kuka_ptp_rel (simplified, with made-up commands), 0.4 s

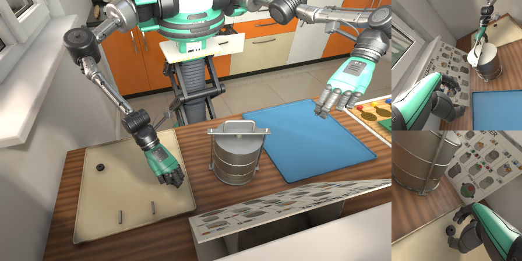R joints 79 57 -95 80 82 -31 2, 596 -292 38, 0 1 -100, 92 40 1, 38, tips 15 20 124, 24 73 125, 6 74 125, -10 40 66, -22 39 60. L joints 92 8 -34 18 69 -83 -63, 692 146 254, 0 -1 -100, -40 92 -1, 33, tips 15 -23 124, 24 -71 125, 6 -71 125, -10 -40 66, -21 -39 60. Torso joints 254. Base. Camera 987 -325 624, -68 22 -70, 35 94 -5

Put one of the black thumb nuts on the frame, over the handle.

R: PTP_REL {A1 -1.76, A2 -1.27, A3 0.00, A4 -2.03, A5 0.24, A6 1.67, A7 -0.93}
L: PTP_REL {A1 -0.03, A2 0.02, A3 0.00, A4 0.07, A5 0.00, A6 -0.01, A7 0.03}
L: GRIP(33.8)
